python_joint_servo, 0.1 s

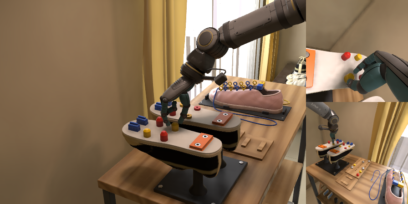R joints -22 23 -16 95 45 40 -66, 543 153 184, 0 0 -100, 70 71 0, 10, tips 14 25 103, 13 57 105, 6 38 53. Torso joints 582. Base. Camera 142 851 612, 50 -76 -42, -85 -53 -6
arm.servo_j([-0.384, 0.403, -0.276, 1.651, 0.786, 0.701, -1.148])
arm.gripper.move(0.010)
arm.move_thumb(0.014, 0.025, 0.103)
arm.move_index(0.013, 0.057, 0.105)
arm.move_middle(0.006, 0.038, 0.053)
torso.move(0.582)
base.move(0.000, 0.000, 0.000)

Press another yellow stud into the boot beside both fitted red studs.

arm.servo_j([-0.325, 0.367, -0.304, 1.615, 0.763, 0.802, -1.166])
arm.gripper.move(0.015)
arm.move_thumb(0.013, 0.020, 0.104)
arm.move_index(0.013, 0.059, 0.105)
arm.move_middle(0.006, 0.036, 0.059)
base.move(0.000, 0.000, 0.001)
